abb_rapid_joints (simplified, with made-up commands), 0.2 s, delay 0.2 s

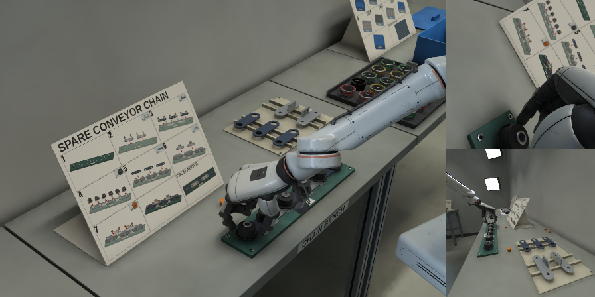R joints -73 15 105 -57 43 45, 324 564 46, 16 -11 -98, 70 71 3, 31, tips 21 30 176, 22 103 178, 9 62 104, -14 57 89, -30 54 81. Torso joints 414. Base. Camera -556 1233 968, 70 -47 -54, -54 -84 3
MoveAbsJ [-73.3,14.9,105.4,-57.0,42.6,45.5], v10, fine, tool0;
g_MoveTo 31.3;
Set_thumb [21.5,29.9,176.3];
Set_index [22.0,102.9,178.2];
Set_middle [8.6,62.0,103.8];
Set_ring [-14.0,57.3,89.3];
Set_little [-30.2,54.4,81.3];
Set_torso [414.1];
Set_base [0.0,0.0,0.0];

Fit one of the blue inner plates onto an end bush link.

MoveAbsJ [-73.3,14.1,104.7,-55.9,43.8,43.4], v40, fine, tool0;
g_MoveTo 30.4;
Set_thumb [21.5,30.9,176.3];
Set_index [21.0,102.9,178.2];
Set_middle [8.6,62.0,105.5];
Set_ring [-14.0,57.4,92.8];
Set_little [-30.4,55.4,84.2];
